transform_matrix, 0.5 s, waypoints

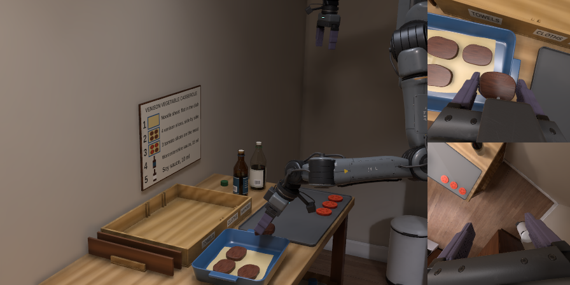R 446 -300 565, 6 3 -100, 71 -70 3, 94. L 390 468 94, 49 3 -87, 7 -100 0, 70. Base. Camera -175 1927 790, 43 -86 -27, -89 -45 0
right matrix: 0.700 0.712 0.062 0.446 0.712 -0.702 0.025 -0.300 0.061 0.026 -0.998 0.565; gripper: 0.094
left matrix: 0.867 0.068 0.493 0.390 0.059 -0.998 0.034 0.468 0.494 0.000 -0.869 0.094; gripper: 0.070
base: 0.000 0.000 0.000

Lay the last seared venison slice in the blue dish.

right matrix: 0.700 0.712 0.061 0.446 0.712 -0.702 0.025 -0.300 0.061 0.026 -0.998 0.565
left matrix: 0.868 0.059 0.494 0.381 0.051 -0.998 0.030 0.528 0.494 0.000 -0.869 0.038; gripper: 0.069
